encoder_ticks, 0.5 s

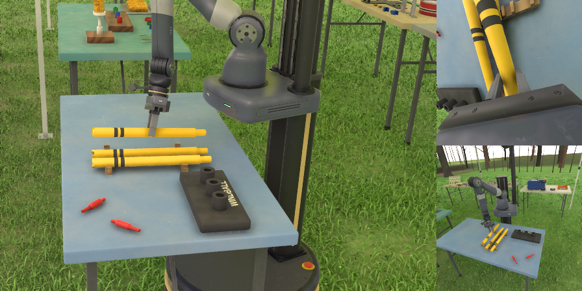R joints 37 62 119 109 23 50, 344 -107 84, 31 24 -92, -23 -92 -32, 29. Torso joints 574. Base. Camera 1207 1600 863, -51 -77 -39, -84 53 6
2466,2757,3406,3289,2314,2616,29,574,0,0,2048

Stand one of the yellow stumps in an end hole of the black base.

2422,2710,3475,3243,2496,2526,0,574,0,0,2048
